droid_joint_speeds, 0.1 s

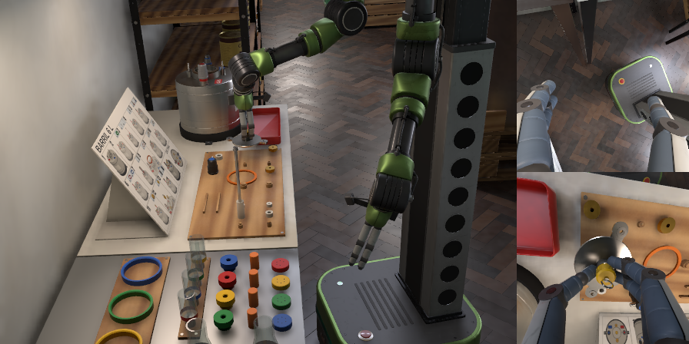R joints -10 -1 79 -36 -86 -75, 433 -217 86, 0 7 -100, 0 100 7, 14, tips 0 -15 145, 12 15 146, -12 17 146. L joints 58 -5 64 15 -107 -8, 240 340 12, 21 -27 -94, -52 -84 12, 126, tips 0 75 145, 12 -74 147, -12 -74 147. Torso joints 817. Base. Camera 670 1498 868, -14 -87 -47, -98 19 -6

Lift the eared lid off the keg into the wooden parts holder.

[0.00, 0.11, -0.46, -0.02, 0.29, 0.25, 1.00, 0.000, 0.000, 0.000, 0.000, 0.000, 0.000, 0.000, 0.000, 0.000, 0.00, 0.00, 0.01, 0.00, 0.00, -0.01, 0.00, 0.000, 0.000, 0.000, 0.000, 0.000, 0.000, 0.000, 0.000, 0.000, 0.000, 0.000, 0.000, 0.00]
